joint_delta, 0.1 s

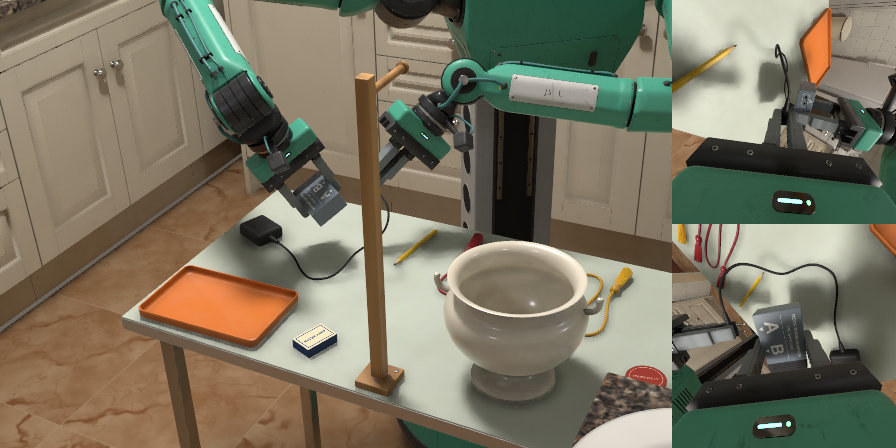R joints 28 105 -46 118 126 -69 -8, 358 -457 102, -10 48 -87, 22 -84 -49, 55. L joints 74 -13 -89 98 49 -55 126, 359 -367 122, 11 -74 -66, 11 -65 75, 9. Torso joints 529. Camera 1695 -558 825, -86 8 -50, 13 99 -6

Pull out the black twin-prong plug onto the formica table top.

R489476542479416459495490 L491469463448524494478491
